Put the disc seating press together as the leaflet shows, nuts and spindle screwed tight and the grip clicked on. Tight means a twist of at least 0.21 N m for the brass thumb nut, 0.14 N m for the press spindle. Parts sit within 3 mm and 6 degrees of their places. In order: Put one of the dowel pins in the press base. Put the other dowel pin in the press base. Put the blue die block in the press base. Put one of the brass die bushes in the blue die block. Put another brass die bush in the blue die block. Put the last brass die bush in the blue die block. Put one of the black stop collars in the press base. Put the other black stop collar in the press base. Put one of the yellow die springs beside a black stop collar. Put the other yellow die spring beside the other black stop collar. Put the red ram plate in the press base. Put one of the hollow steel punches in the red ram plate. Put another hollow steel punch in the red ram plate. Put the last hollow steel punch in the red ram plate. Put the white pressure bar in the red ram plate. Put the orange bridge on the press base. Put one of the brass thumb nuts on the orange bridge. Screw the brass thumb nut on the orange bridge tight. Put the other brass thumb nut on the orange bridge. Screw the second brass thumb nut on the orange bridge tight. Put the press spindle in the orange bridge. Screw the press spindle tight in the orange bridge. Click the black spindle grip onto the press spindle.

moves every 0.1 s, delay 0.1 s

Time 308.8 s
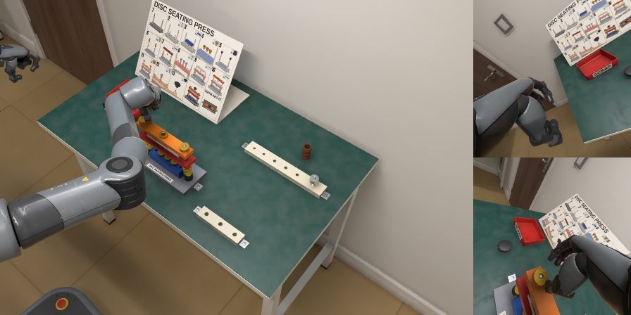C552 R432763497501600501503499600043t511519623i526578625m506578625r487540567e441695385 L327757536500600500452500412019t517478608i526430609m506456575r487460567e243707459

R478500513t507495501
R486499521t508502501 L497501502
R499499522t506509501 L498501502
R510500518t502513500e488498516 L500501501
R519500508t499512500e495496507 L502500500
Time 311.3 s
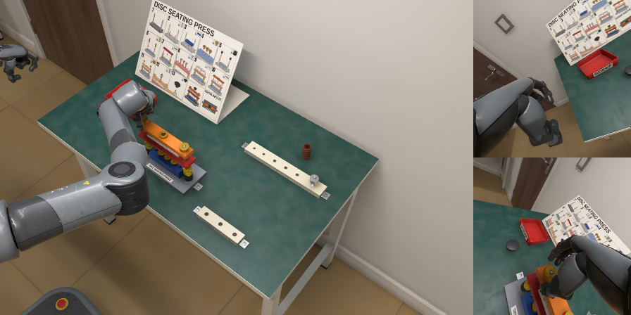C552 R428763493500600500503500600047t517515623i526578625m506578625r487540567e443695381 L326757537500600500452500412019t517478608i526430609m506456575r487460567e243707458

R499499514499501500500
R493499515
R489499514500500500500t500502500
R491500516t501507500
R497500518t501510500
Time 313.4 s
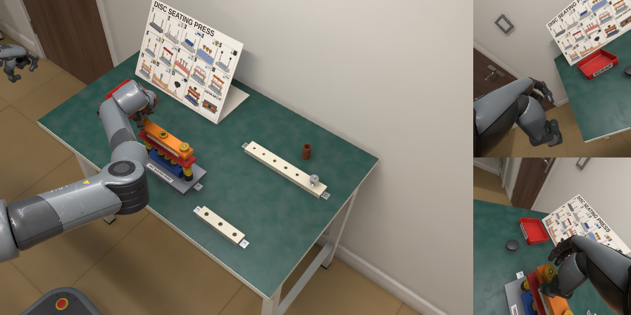C552 R429763493500600500503500600046t517516624i526578625m506578625r487540567e443694382 L326757536500600500452500412019t517478608i526430609m506456575r487460567e243707458

Rt500506500i499494500m500495500
Rt500505500i499494500m500495500
Rt500505500i499494500m500495500
Rt500505500i499494500m500495500
Rt500505500i499494500m500495500
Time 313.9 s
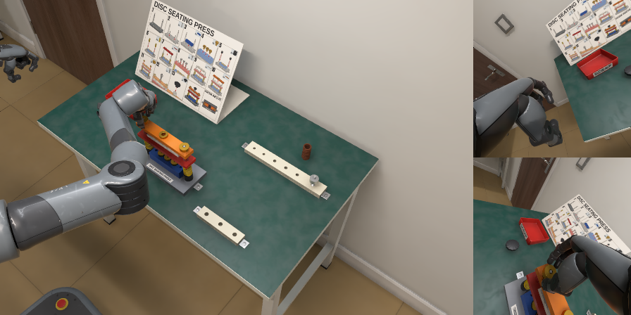C552 R429763493500600500503500600028t517524624i525568625m506569625r487540567e443694382 L326757536500600500452500412019t517478608i526430609m506456575r487460567e243707458

Rt500500499i499494500m500495500
Ri500498499m500495500
Rt500502499i500497499m500499500
Rt501517496i499491497m500495497r500500499
Rt503530491i499485496m500490495r500500497
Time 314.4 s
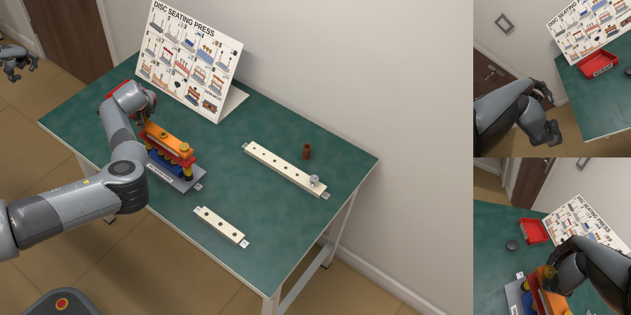C552 R429763493500600500503500600024t517525623i525564625m506564624r487540567e443694382 L326757537500600500452500412019t517478608i526430609m506456575r487460567e243707458

Rt504534488i499483494m500487494
Ri499482494m500487494r500500497
Rt504532487i498481493m500486494r500500497
Rr500500497
Rt504534486i498480493m500485494r500500497
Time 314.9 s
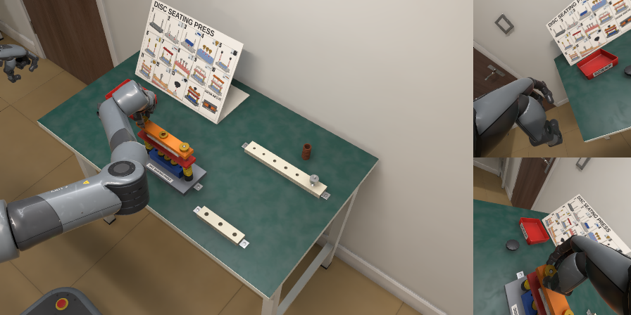C552 R429763492500600500503500600021t517527623i525564625m506564624r487540562e443694382 L326757536500600500452500412019t517478608i526430609m506456575r487460567e243707458

R500500500500501500500t504536485i498479492m500484493r500500497
R500500500500508500500
R501499501500515500500t505536485r500501498
R501499501500518500500
R501499500500518500500
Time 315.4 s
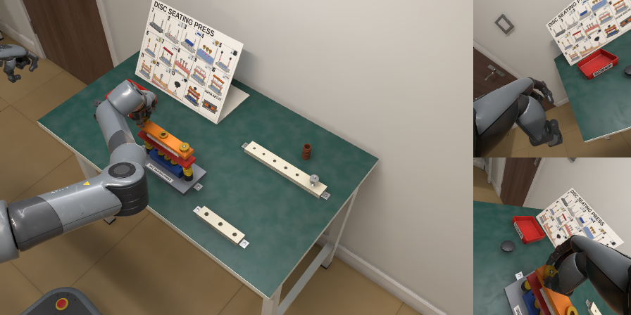C552 R428763493500600500518500598020t515527623i525564625m506564624r487541558e443695382 L326757536500600500452500412019t517478608i526430609m506456575r487460567e243707458

R501500500500518500500t507536485r500501499
R501500501500518499500
R501499500500519499500
R501499500500519500500
R501500501499518500500e493501509
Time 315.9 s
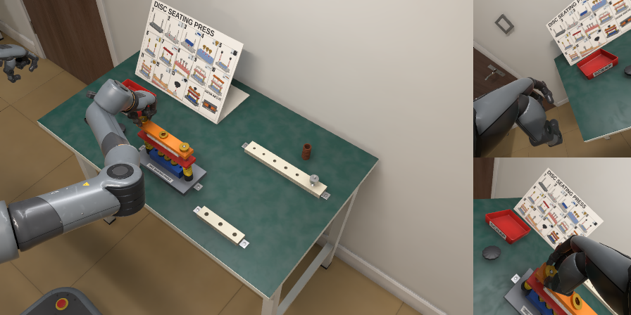C552 R428763493500600500554500584020t514527623i525563625m506564624r487542557e440700385 L326757536500600500452500412019t517478608i526430609m506456575r487460567e243707458

R501499500499518500500t509536485r500501499
R501499500500519500500
R501500500500519500500
R501499500500519499500
R501499500499518499500
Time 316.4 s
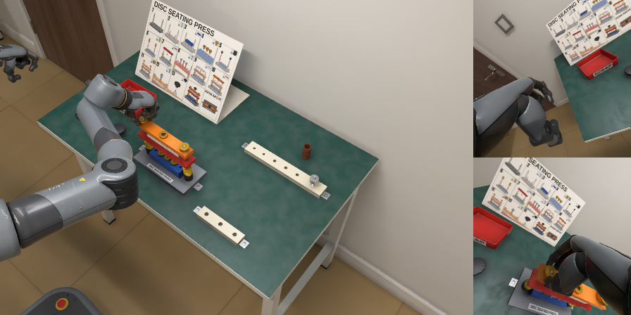C552 R428763493500600500579500561020t514527623i525563625m506564624r486543556e435702390 L326757536500600500452500412019t517478608i526430609m506456575r487460567e243707458

R501500500499518500500e488500514
R501500499500518500500t511537485
R501499499500513500500
R501499499500507500500
R501499499500504500500
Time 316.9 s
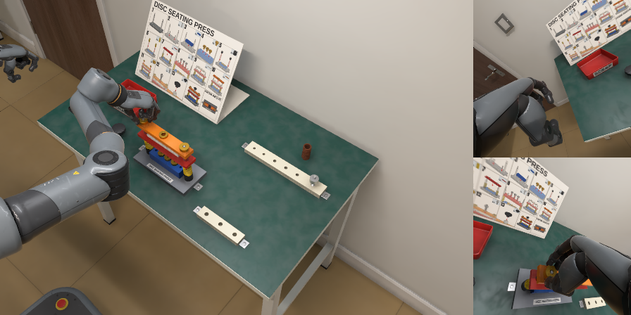C552 R429763493500600500592500540020t513527623i525562625m506564624r486543556e430702395 L326757537500600500452500412019t517478608i526430609m506456575r487460567e243707458

Rt513537484i498482493
hold
hold
R501500499500506500500
R501500499500511500500
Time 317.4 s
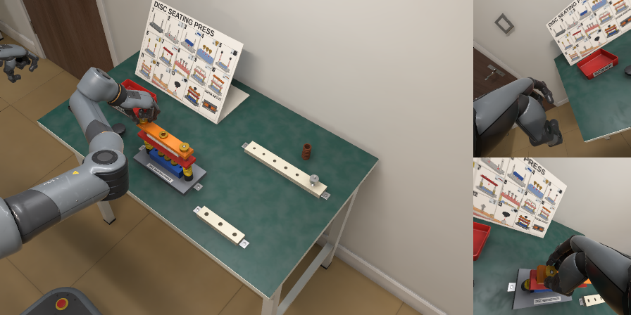C552 R429763493500600500593500536020t514527623i525563625m506564624r486543556e429703396 L326757536500600500452500412019t517478608i526430609m506456575r487460567e243707458

R501500499499512500500
R501500498499512500500
R501499498500509500500t513537484
R501499498500506500500
R501500498500504500500
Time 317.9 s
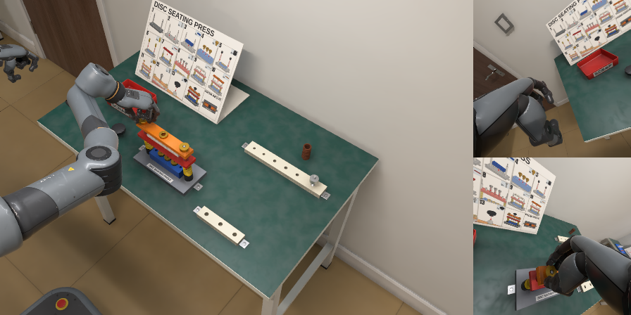C552 R429763493500600500598500520020t514527623i525563625m506564624r486543556e425703399 L326757537500600500452500412019t517478608i526430609m506456575r487460567e243707458

R501500498500503500500
hold
hold
R501499498500506500500
R501499498500511500500
R500499498499513500500t513538483
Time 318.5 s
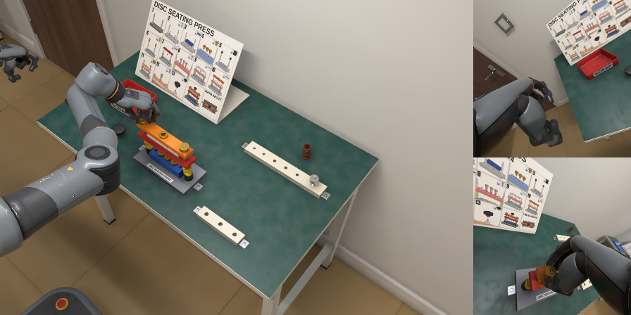C552 R429763493500600500599500514021t515527623i525563625m506564624r486543556e423704400 L326757537500600500452500412019t517478608i526430609m506456575r487460567e243707458

R500499498499513500500
R500499498500510500500
R500500497500507500500t507535484m500482491
Rt499528487i499483493m500481490
Rt492517492i499485494m500484493
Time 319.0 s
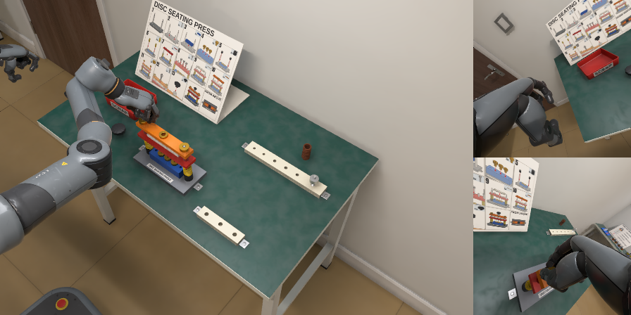C552 R430763494500600500600500498000t531546617i524557623m506562623r486543556e419704403 L326758537500600500452500412019t517478608i526430609m506456575r487460567e243707458

R494498495500500500500t492512495i499486495
Rt492513494i499485494m500486494
R494498495t492514493i499484494m500485494
Rt492515492i499483493m500484493
Rt494514493
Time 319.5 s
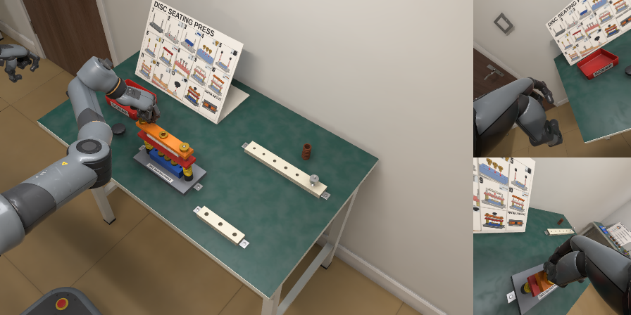C552 R430763494500600501600500496000t530551616i524556624m506559623r486543556e419704403 L327758537500600500452500412019t517478608i526430609m506456575r487460567e243707458

R497499498t492505498i499492496m500493496r500499503
R499500500t490483505i501509500m500508500r500499505
R499500500t490467507i502519501m500519501r500498508
Rt490464507i502516501m500521502
Rt489461505i501513500m500513501r500499505
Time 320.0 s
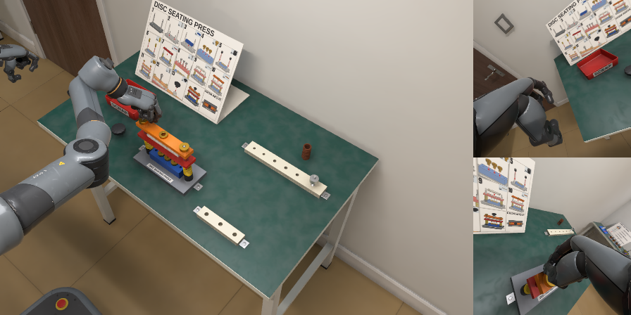C552 R432763494501600500600499496010t528543618i526569625m506570624r487541563e417703404 L326757537500600500452500412019t517478608i526430609m506456575r487460567e243707458

Rt487459503m500504500
Rt485457502
R486503498t483456501
Rt481460498 L496499498
Rt490490498 L498499499
